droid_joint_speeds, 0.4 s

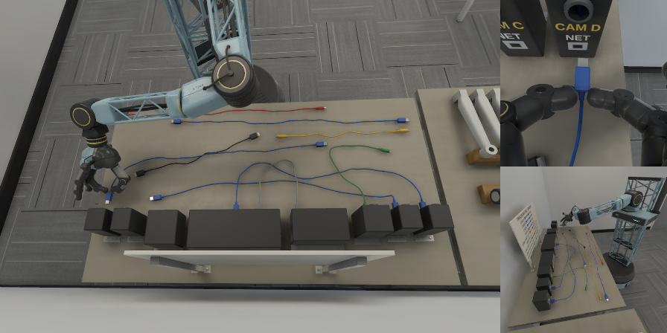R joints 17 104 -79 103 149 82 -4, 451 -701 64, 55 -40 -73, -57 -82 2, 9, tips 0 -19 159, 30 94 176, 0 14 161, -30 94 177. Torso joints 569. Base. Camera 992 -383 976, -36 14 -92, 53 85 -7

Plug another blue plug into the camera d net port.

[0.01, 0.04, 0.04, -0.13, 0.03, -0.09, 0.01, 1.00, 0.000, -0.005, 0.000, 0.000, 0.000, 0.000, 0.000, 0.005, 0.005, 0.000, 0.000, 0.000, 0.006, 0.000, 0.000, 0.000]
